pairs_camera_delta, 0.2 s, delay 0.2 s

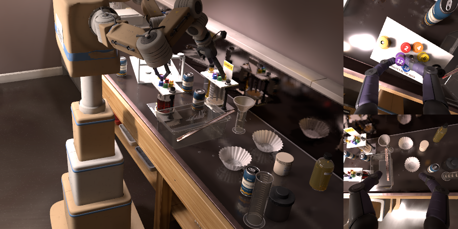R 175 -182 1474, 38 55 74, 38 64 -67, 84, tips 0 -51 146, 0 50 146. L -52 -205 2026, 5 76 64, 81 35 -48, 16, tips 0 15 146, 0 -17 146. Base. Camera 1059, 7 -86 -50

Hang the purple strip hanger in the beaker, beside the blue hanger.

R: position x=+0 y=+0 z=+0 rotation rx=+0.0 ry=+0.0 rz=-0.1 grip=+1 thumb thumb_x=+0 thumb_y=+0 thumb_z=+0 index index_x=+0 index_y=+0 index_z=+0 | L: position x=+0 y=+2 z=+1 rotation rx=-0.1 ry=+0.1 rz=-0.1 grip=-15 thumb thumb_x=+0 thumb_y=-18 thumb_z=-8 index index_x=+0 index_y=+25 index_z=-11 | base forward=+0 left=+0 turn_left=+0.0
